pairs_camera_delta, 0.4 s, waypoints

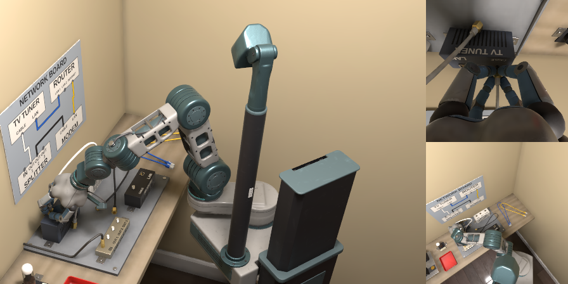R -472 197 1658, -63 54 56, -67 -2 -74, 14, tips 0 -15 157, 16 0 157, 0 18 157, -15 0 156. Base. Camera 1312, 7 -79 -61

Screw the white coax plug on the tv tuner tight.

position x=-3 y=+1 z=-3 rotation rx=-2.5 ry=+31.2 rz=+24.3 grip=-14 thumb thumb_x=+0 thumb_y=+17 thumb_z=-9 index index_x=-24 index_y=+0 index_z=-14 middle middle_x=+0 middle_y=-22 middle_z=-13 ring ring_x=+21 ring_y=+0 ring_z=-12 | base forward=+0 left=+0 turn_left=+0.0
